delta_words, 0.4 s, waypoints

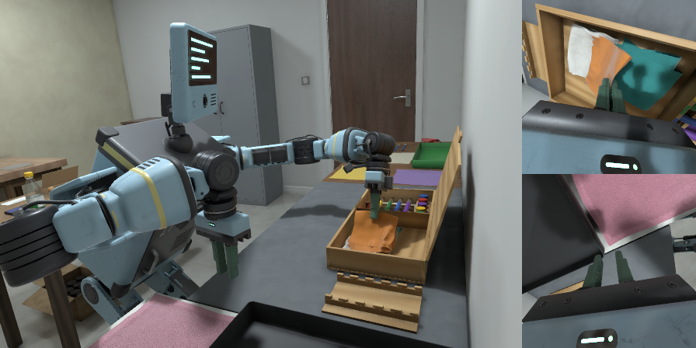R -102 360 652, 0 100 0, -75 0 66, 24. L 294 404 977, -18 92 -35, 42 39 82, 2. Base. Camera 495, -2 25 97, 100 9 0

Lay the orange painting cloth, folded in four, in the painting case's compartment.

R right 0 tipleft 1 L right 14 down 15 away 27 tipaway 0 close 2 B500500500
